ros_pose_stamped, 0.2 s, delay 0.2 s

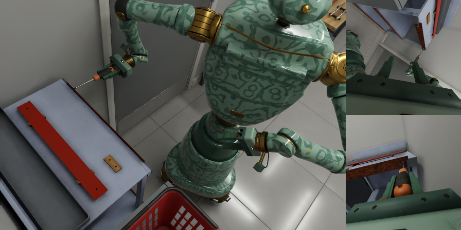R 132 -606 911, 86 -50 -3, -50 -86 1, 33. L 333 -34 1036, -4 -80 -60, 7 -60 80, 50. Base. Camera 870 -167 1838, -58 -7 -81, -31 94 14
right_pose: {position: {x: 0.1318, y: -0.6061, z: 0.9106}, orientation: {x: 0.693, y: -0.185, z: 0.672, w: 0.184}}
right_gripper: {position: 0.0326}
left_pose: {position: {x: 0.3332, y: -0.0344, z: 1.0358}, orientation: {x: 0.894, y: 0.022, z: -0.033, w: 0.446}}
left_gripper: {position: 0.0503}
base: {forward: 0.0000, left: 0.0000, turn_left: 0.000}

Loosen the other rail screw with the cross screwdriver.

right_pose: {position: {x: 0.1383, y: -0.6064, z: 0.9097}, orientation: {x: 0.690, y: 0.162, z: 0.506, w: 0.491}}
right_gripper: {position: 0.0000}
left_pose: {position: {x: 0.3343, y: -0.0347, z: 1.0354}, orientation: {x: 0.894, y: 0.022, z: -0.033, w: 0.446}}
